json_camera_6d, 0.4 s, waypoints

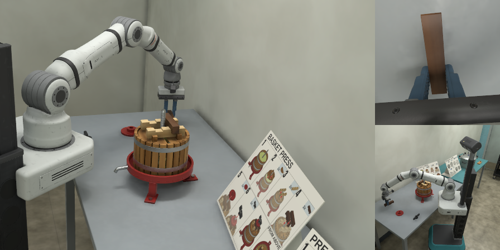R -78 -51 2158, -8 92 39, -98 0 -19, 23. Base. Camera 1629, 8 -92 -39
{"arm": {"position": [-0.078, -0.051, 2.158], "rotation": [0.173, 0.398, -0.901, -0.982, -0.004, -0.191], "gripper": 0.023}, "base": [0.000, 0.000, 0.000]}

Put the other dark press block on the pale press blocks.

{"arm": {"position": [-0.078, -0.118, 2.024], "rotation": [0.220, 0.398, -0.890, -0.972, 0.013, -0.234], "gripper": 0.000}, "base": [0.000, 0.000, 0.000]}
